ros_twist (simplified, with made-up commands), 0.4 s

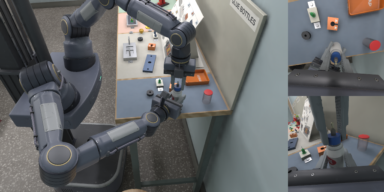R 553 -101 42, 49 85 -17, 87 -50 0, 40. L 548 -110 100, 0 0 -100, 99 -11 0, 27. Base. Camera 486 -771 681, -8 72 -69, 100 8 -3

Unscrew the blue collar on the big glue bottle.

right_twist: {linear: {x: 0.000, y: 0.000, z: 0.000}, angular: {x: 0.00, y: 0.00, z: 0.00}}
right_gripper: {position: 0.032}
left_twist: {linear: {x: -0.001, y: 0.001, z: 0.001}, angular: {x: 0.00, y: 0.00, z: -0.06}}
left_gripper: {position: 0.042}
cmd_vel: {linear: {x: 0.000, y: 0.000}, angular: {z: 0.000}}
